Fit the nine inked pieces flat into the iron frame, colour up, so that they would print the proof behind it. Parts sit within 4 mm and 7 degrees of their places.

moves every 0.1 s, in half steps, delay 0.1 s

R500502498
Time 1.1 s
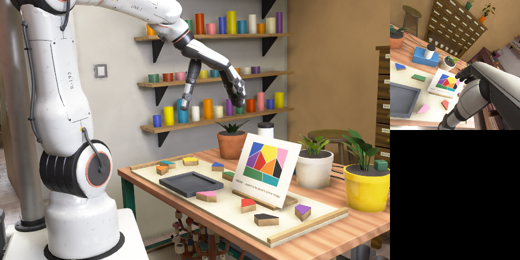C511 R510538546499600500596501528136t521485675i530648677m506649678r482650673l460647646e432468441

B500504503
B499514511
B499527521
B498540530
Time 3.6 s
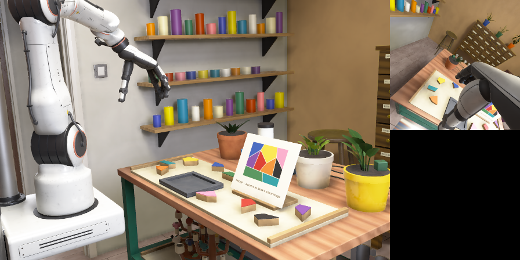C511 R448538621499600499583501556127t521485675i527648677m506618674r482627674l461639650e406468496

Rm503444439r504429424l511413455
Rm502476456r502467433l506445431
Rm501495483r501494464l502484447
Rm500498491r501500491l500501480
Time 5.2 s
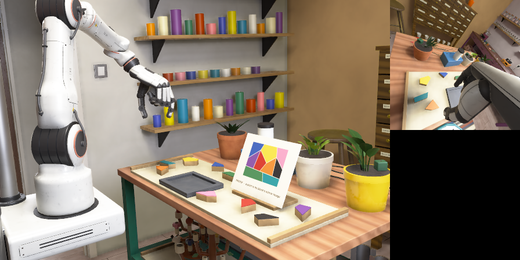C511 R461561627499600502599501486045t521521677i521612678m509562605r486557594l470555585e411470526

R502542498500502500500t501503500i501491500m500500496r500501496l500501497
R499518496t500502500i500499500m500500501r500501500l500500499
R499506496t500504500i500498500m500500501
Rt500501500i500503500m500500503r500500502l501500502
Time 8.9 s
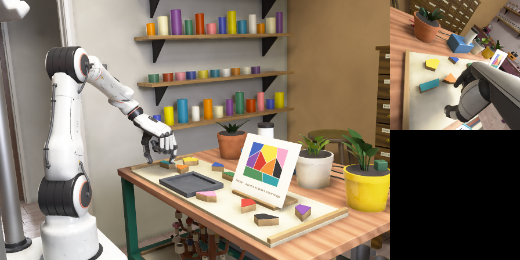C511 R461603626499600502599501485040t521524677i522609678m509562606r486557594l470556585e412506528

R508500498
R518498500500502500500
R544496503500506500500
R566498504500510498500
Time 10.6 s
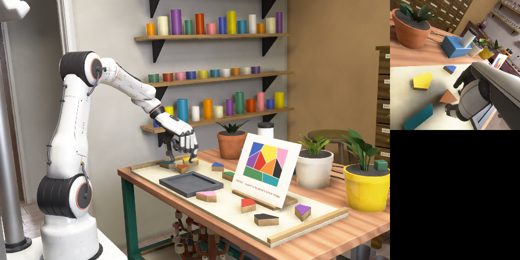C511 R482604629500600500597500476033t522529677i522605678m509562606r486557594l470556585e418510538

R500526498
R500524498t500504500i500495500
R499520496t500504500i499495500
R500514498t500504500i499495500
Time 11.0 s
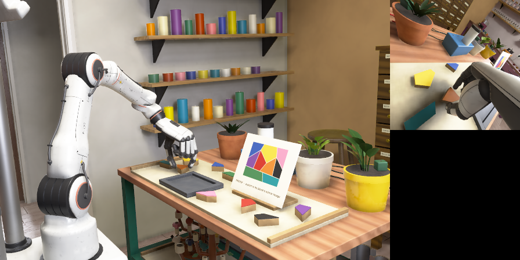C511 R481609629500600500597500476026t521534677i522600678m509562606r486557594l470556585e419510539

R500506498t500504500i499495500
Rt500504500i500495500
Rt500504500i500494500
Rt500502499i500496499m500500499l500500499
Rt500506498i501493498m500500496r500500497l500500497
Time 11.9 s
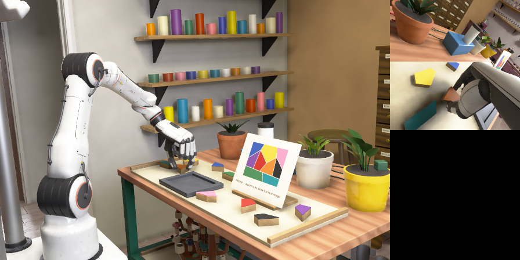C511 R481610629500600500597500476020t521537676i522594678m509562599r486557589l470556580e419510539

R501472494500492500500t501510498m500500496r499500496l500501497
R501462485500478500500m500500496r499501496l500501497
R501458477500462500500t501511498m500500496r500501496l500501497
R503472469500446500500i501490498m500500496r500501496l500501497
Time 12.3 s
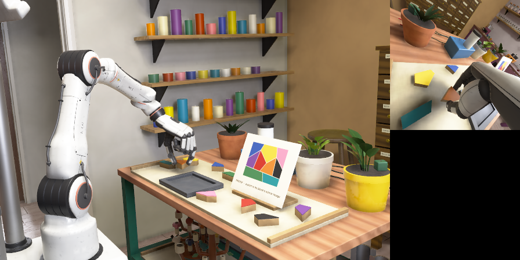C511 R482602626500600499600500492020t521537676i522595678m509562594r486558584l470558576e417507531

R504488462502434500500m500501496r500501496l500501497
R504498460502432502500
R502498461502432502500t501510498m500502498r499502498l500501498
R503500467502440500500
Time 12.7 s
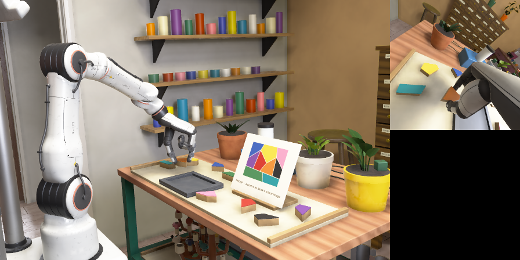C511 R482601619499600499591501541020t521538676i521595678m509563590r486559580l469559573e412503513

R504502471502450500500
R503502475500456500500
R503502477500460502500
R503502477502462502500
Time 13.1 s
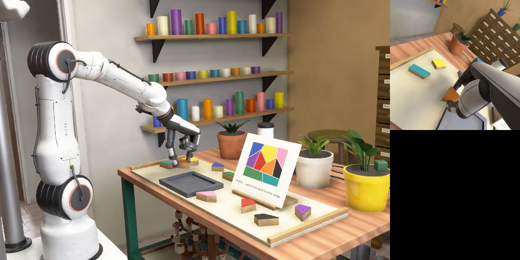C511 R483601614499600499571501570020t521538676i521595678m509564589r485560580l469559572e409503507

R504500479502464502500
R504500479500466502500
R504504479500464502500
R503504477500462500500
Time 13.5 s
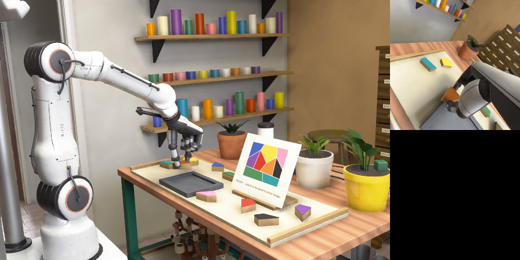C511 R484601610499600500549501587020t521538676i521595678m509564589r485560580l469559572e408503505

R503502477500460500500
R503502477500458502500
R503504475500454502500
R502504471500448502500
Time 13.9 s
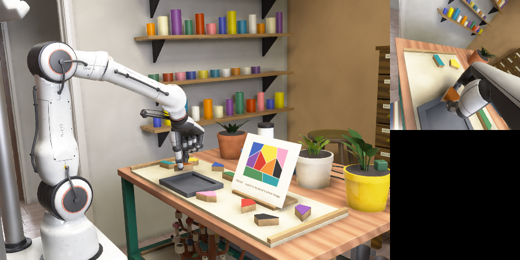C511 R484601605500600500519500598020t521538676i521595678m509564589r485560580l469559572e410503507

R503502469500444502500
R505502464498436502500
R506502462498428502500
R506504460497424503500
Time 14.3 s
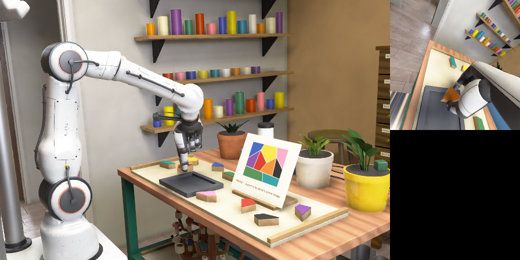C511 R485600598501600501472499596020t521538676i521595678m509564589r485560580l469559572e418504512

R506506460497426503500
R505506464497438503500
R502510473497454503500
R501520484495474503500
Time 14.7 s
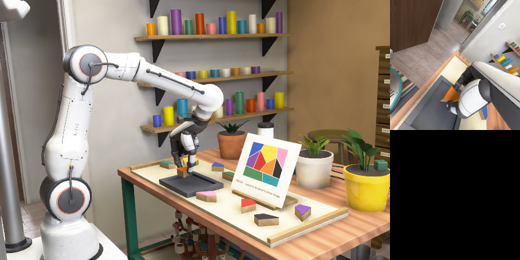C511 R486601591501600502432499573020t521538676i521595678m509564589r485560580l469559572e428506518

R498526492495490503500
R499518496
hold
hold
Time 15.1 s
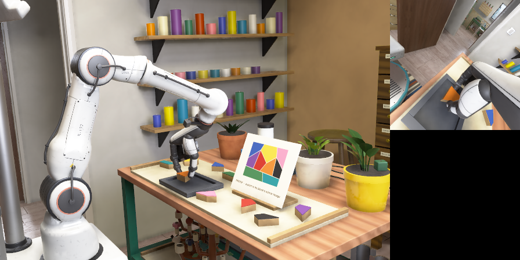C511 R486604590499600500429500570020t521538676i521595678m509564589r485560580l469559572e431507519

hold
R498502498
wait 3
R498500498500498500500
hold
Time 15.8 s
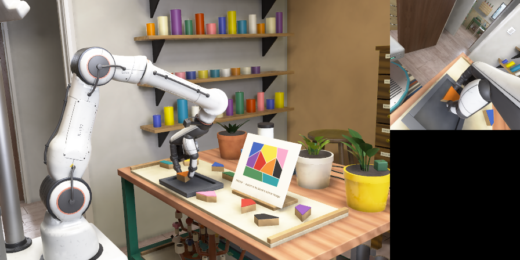C511 R486604590499600500429500570020t521538676i521595678m509564589r485560580l469559572e431507520

R498506498500498500500
R500514498
R500518500
R500514500
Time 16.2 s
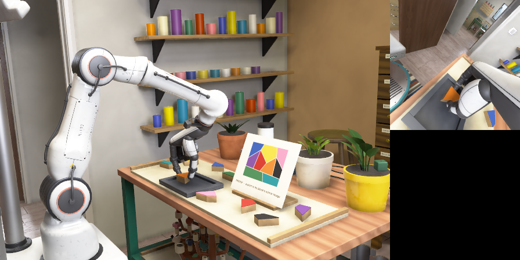C511 R486607591499600499428500569020t521538676i521595678m509564589r485560580l469559572e432508520

R498508498
hold
hold
hold
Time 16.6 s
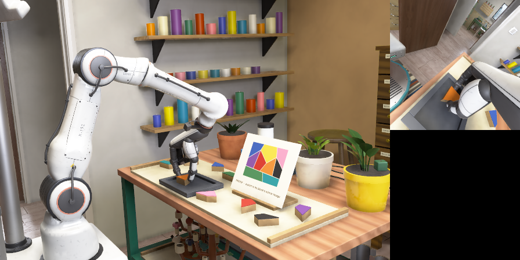C511 R486607591499600499428500569020t521538676i521595678m509564589r485560580l469559572e432508520

R500502498t500507499i501492498r500501499
Rt500502500i500497500r500501500
Rt500499500i500501500r500499500
R500498498t500499500i500502500r500499500
R500486498t500499500i500502500
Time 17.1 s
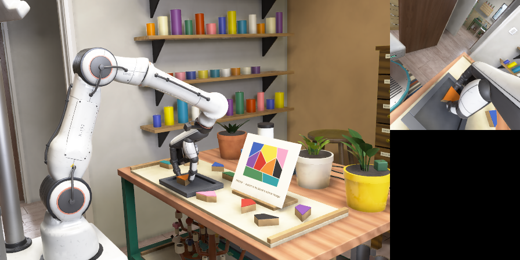C511 R486608591499600500428500569023t521536677i521596679m509564589r486560580l469559572e432508520

R501474496500502500500t500498500i500502500
R510470481500510500500t500495500i500506500m500499502r500500502l500499502
R523474464500518500500t500489500i500511500m500499508r500499506
R538478441500530502500t500489500i500511500m500497510r500499505l501497507
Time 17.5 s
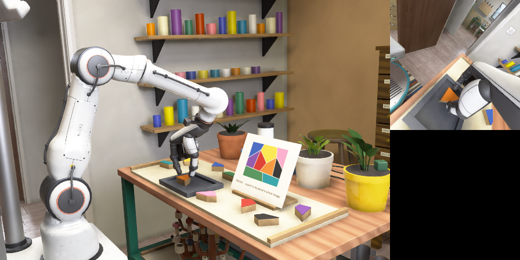C511 R487602588499600500432500573028t521533677i521601678m509563590r486559581l468559573e429507517

R551484424502542502500m500498510r500498509l501499504
R559488412502548502500m500500508l501498507
R562488407500550500500r500499506l501499506
R564488407500550500500m500501503
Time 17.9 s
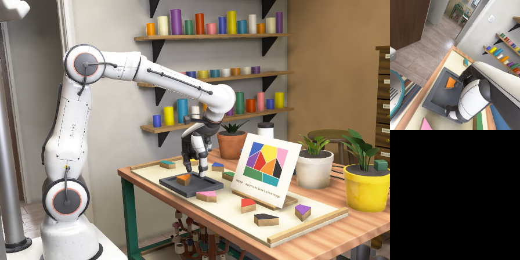C511 R499598572498600502458497591041t521523677i521610678m509561603r486557590l469556580e425505511

R562490407500550500500r500500503
R562490407500552500500m500500501l500500501
R564490408500552498500
R564490408500550498500
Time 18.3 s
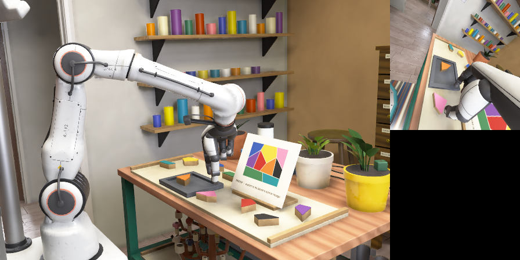C511 R513595551497600504496496600042t521523677i521610678m509562605r486557594l469556584e423504506

R566490406500552498500
R564492408500552498500
R566492408500552498500
R569494412499550496500
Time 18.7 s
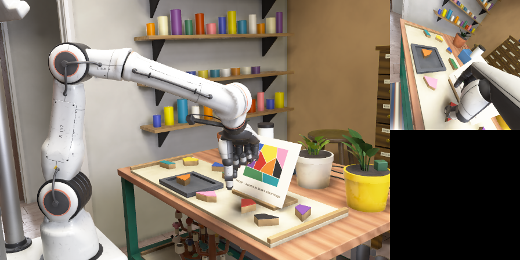C511 R527593531499600506534495594042t521523677i521610678m509562605r486557594l469556584e423504504

R574496415497552497500
R580502425498552498500
R589508440497552497500
R599520466495546497500
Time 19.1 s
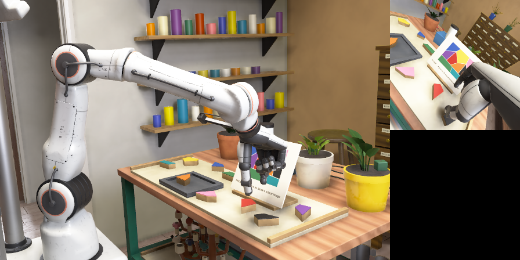C511 R544592514500600507568495574042t521523677i521610678m509562605r486557594l469556584e429506501

R601528493494540499500
R593532515492532500500
R579530524493524497500
R554524523495514497500
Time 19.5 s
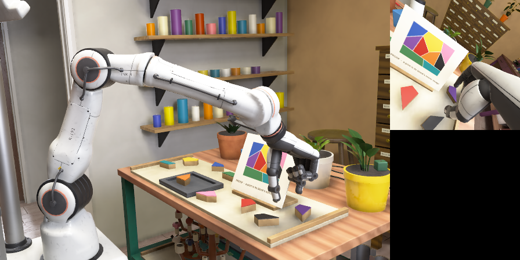C511 R565598512499600503585499552042t521523677i521610678m509562605r486557594l469556584e442510501

R534516517495508497500
R517506511497504497500
hold
hold
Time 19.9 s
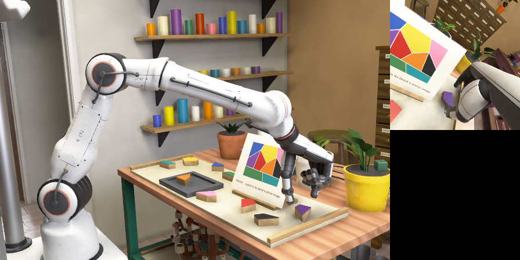C511 R572601515499600501588500547042t521523677i521610678m509562605r486557594l469556584e445511502

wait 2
R498502500
hold
R497502503
hold
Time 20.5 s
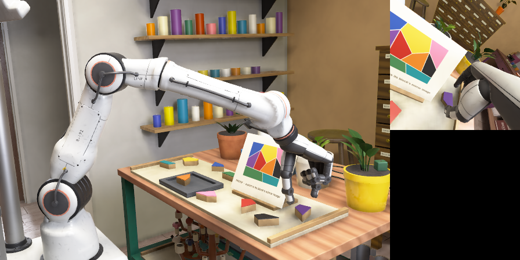C511 R572601515500600501588500547042t521523677i521610678m509562605r486557594l469556584e445511502

R498500500
hold
hold
R498506500t500504500i500496500
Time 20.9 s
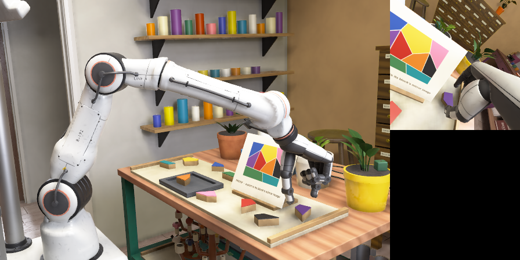C511 R571601515500600501588500547042t521523677i521610678m509562605r486557594l469556584e445511502

R500514500500502500500t500506500i500494500
R500522500i500494500
R498528500t500505500i500493500
R498530500t500504500i500493500
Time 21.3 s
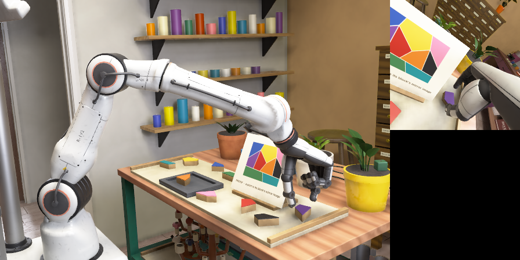C511 R572605515500600501589500546033t521529677i521603679m509562605r486557594l469556584e446512502

R498526498t500504500i500493500
R498520498t500504500i500493499
R498512500t500504500i500493499
R498506500t500504500i500494500
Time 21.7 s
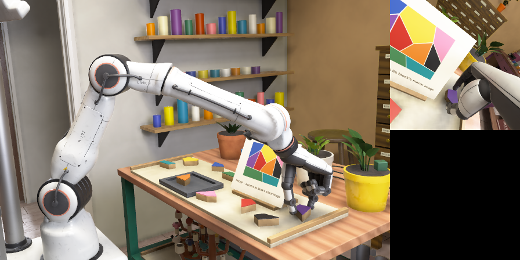C511 R572609515500600501589500546024t521534677i522595678m509562605r486557594l469556584e448512502

Rt500505500i499500500
Rt500503499i500498499
Rt501506499i501494498m500500497r500501497l501500497
Rt501509498i502490498m500499495r500500496l501501496
Rr500500496
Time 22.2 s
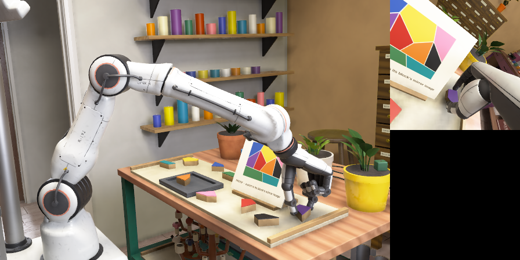C511 R572610515500600501589500546021t521535677i522594678m509562604r486557592l470556583e448512502

Rt501510498i501490498m500500495r500500496l501501496
Rm500500495r500500496
R494490499500502500500r500501496l501501497
R487476497500508500500m500500496r500501496l500501497
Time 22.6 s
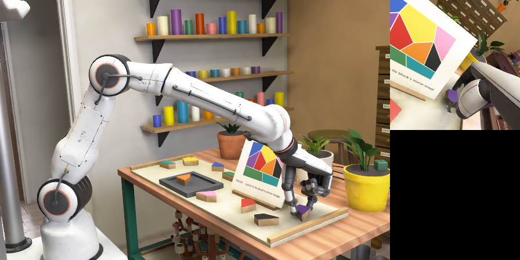C511 R572609515500600501589500546020t521536676i522593678m509562597r486557587l470557578e447512502

R467464491500522498500m500500496r500501496l500501497
R448462489500536500500
R439468493498544500500m500501496r499501496l500501497
R442474498498544500500
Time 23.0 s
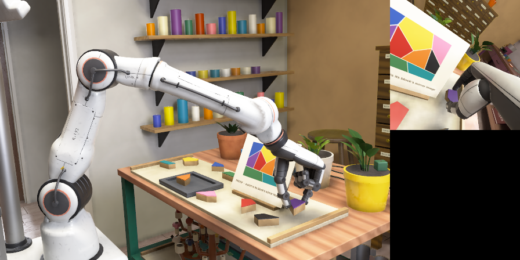C511 R564602513500600501596500528020t521536676i522593678m510562593r486558583l470558575e433507504

R447478503498544502500
R453482508498542502500m500502498r500502499l500501499
R455486512498542502500
R459490517498542502500
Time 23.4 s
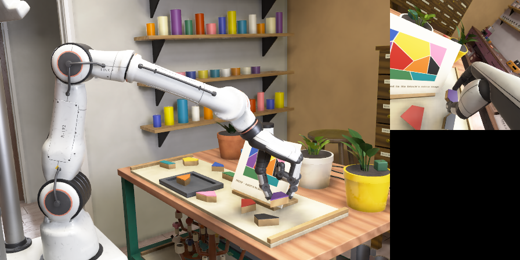C511 R553598514500600501600500495021t521536676i522593678m510564589r486559580l469560573e420504506

R461492521498542502500r499502499
R460494525498544502500
R458496532498552502500
R455498540498558502500
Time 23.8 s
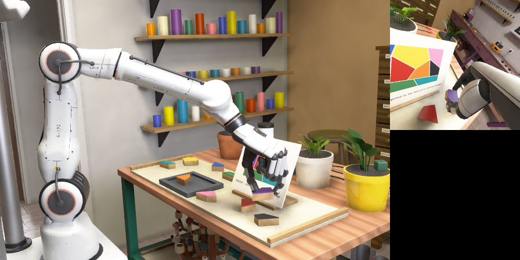C511 R544596518500600502593501463022t521536676i522593678m510564589r485561579l469560572e414503507

R453498549498566502500
R452500553498570502500
R451504558498574502500
R449504560499574504500
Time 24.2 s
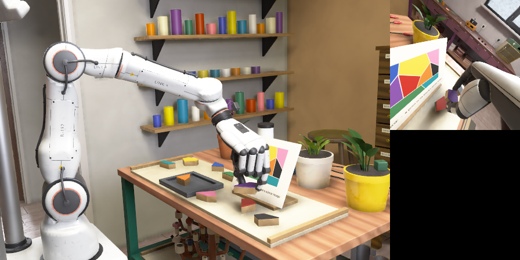C511 R534595529501600502563501422022t521536676i522593678m510564589r485561579l469560572e419504511

R449506560499574504500
R451506560501574504500
R450508562501576506500
R448508562501576506500
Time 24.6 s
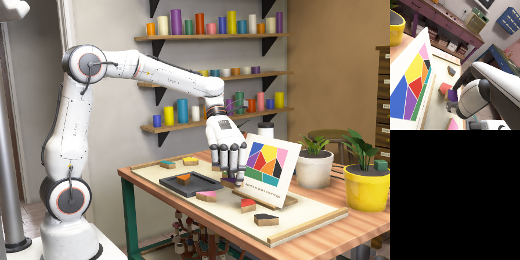C511 R523595542502600501511501401022t521536676i522593678m510564589r485561579l469560572e431507520

R449510560501574504500
R449510560503574503500
R449512560503574503500
R449516560503574503500
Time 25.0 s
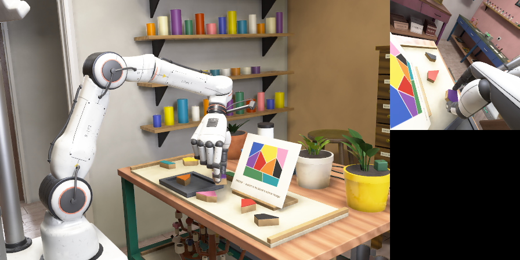C511 R513596555502600500456501410022t521536676i522593678m510564589r485561579l469560572e440512529

R449520560503574503500
R449522558503574503500
R454524553503566503500
R461524545505556503500
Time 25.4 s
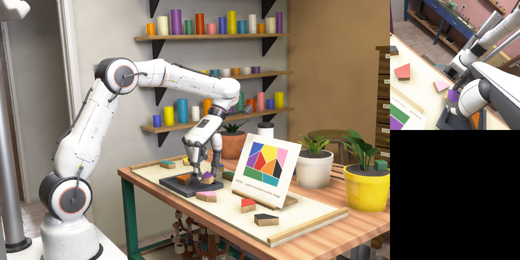C511 R502600568501600499416500446022t521536676i522593678m510564589r485561579l469560572e445516532

R470520533505542503500
R480512521504528501500
R490506510504514501500
hold
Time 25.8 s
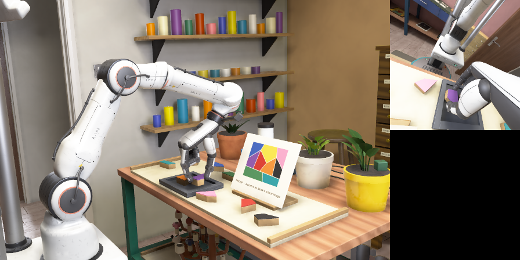C511 R497603574501600499404500471022t521536676i522593678m510564589r485561579l469560572e445516531

hold
hold
R498502498
hold
